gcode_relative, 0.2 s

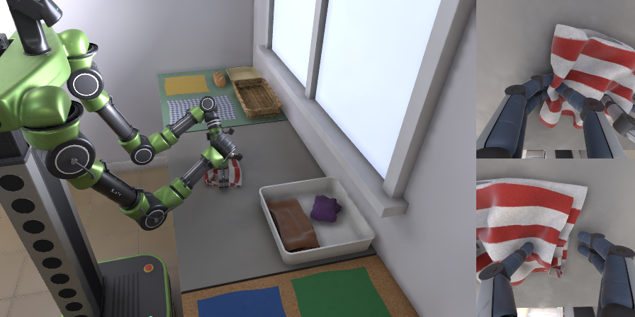R 533 88 21, 0 4 -100, -5 -100 -4, 68, tips 0 -43 146, 12 42 147, -12 42 147. L 544 231 25, 2 -11 -99, 15 -98 11, 0, tips 0 7 146, 12 -10 148, -12 -10 147. Base. Camera 346 -1033 975, 18 78 -60, 97 -23 -1

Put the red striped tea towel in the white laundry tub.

T1 G91 G1 X0.0 Y0.5 Z-1.3 A0.0 B0.0 C0.0 S65.5
T1 M100 (thumb) 0.0 2.4 0.2
T1 M100 (index) 0.0 -2.1 0.0
T1 M100 (middle) 0.0 -2.4 -0.4
